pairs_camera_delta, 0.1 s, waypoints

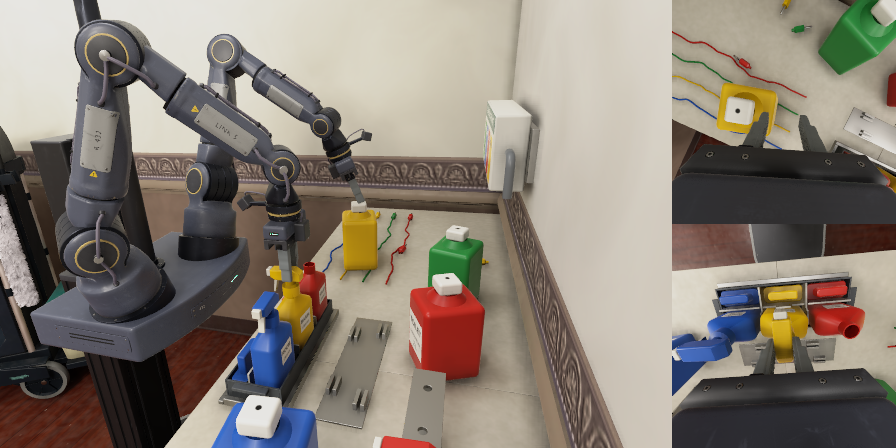R -94 99 847, 4 93 35, 28 -35 90, 23. L 64 -80 1168, 41 84 35, 8 35 -93, 43. Base. Camera 593, -4 -93 -35

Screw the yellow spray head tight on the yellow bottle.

R: position x=+0 y=+0 z=-1 rotation rx=+0.3 ry=+6.5 rz=+2.5 grip=-23 | L: position x=+0 y=+0 z=+0 rotation rx=+0.1 ry=+0.0 rz=+0.0 | base forward=+0 left=+0 turn_left=+0.0
